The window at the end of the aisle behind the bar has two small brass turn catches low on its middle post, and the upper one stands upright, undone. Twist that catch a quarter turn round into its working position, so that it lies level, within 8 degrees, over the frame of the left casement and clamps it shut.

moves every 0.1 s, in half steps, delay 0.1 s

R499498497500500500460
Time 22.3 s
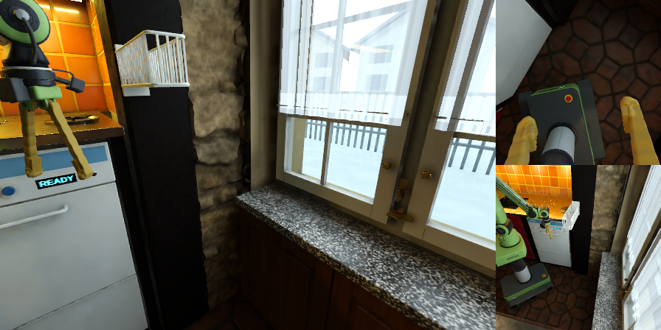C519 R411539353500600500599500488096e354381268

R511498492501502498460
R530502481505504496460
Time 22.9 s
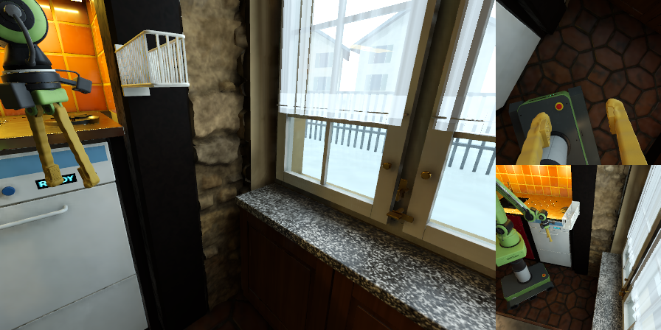C519 R423541347506600506598495483060e354381268

R601510462514512482500
R603512465512512481500
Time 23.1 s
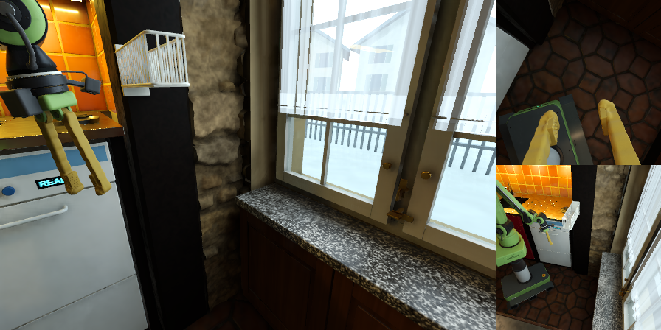C519 R433542342512599511597491478042e355381269

R605512471511512483500
R606512478513512484500
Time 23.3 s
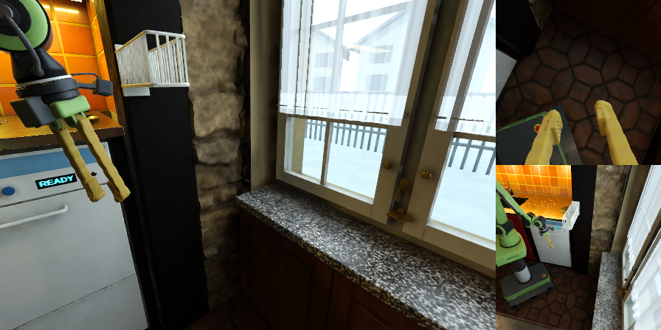C519 R445544339518597515595486473040e358382271

R607514483515512483500
R608516486515512483500
